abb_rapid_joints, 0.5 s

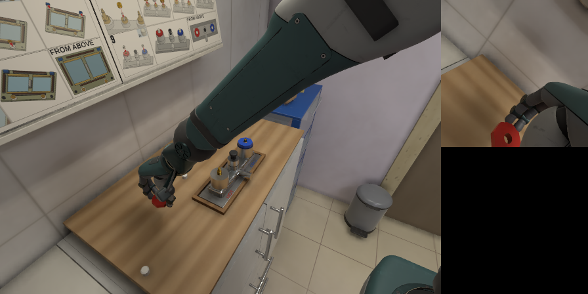R joints 2 18 120 3 0, 587 0 131, 3 0 -100, 100 -3 3, 38, tips 15 18 124, 24 71 126, 6 71 125. Torso joints 582. Base. Camera 268 228 553, 43 -67 -61, -85 -52 -2
MoveAbsJ [1.7,18.4,119.8,3.2,0.2], vmax, fine, tool0;
g_MoveTo 38.1;
Set_thumb [15.3,18.0,124.5];
Set_index [24.3,70.9,125.7];
Set_middle [6.4,71.2,125.2];
Set_torso [581.5];
Set_base [0.0,0.0,0.0];

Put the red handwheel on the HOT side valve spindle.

MoveAbsJ [14.5,6.2,127.3,8.4,0.0], vmax, fine, tool0;
g_MoveTo 23.1;
Set_thumb [17.2,38.8,120.4];
Set_index [22.7,60.4,123.5];
Set_middle [6.3,61.7,122.3];
Set_base [-0.1,0.0,0.0];
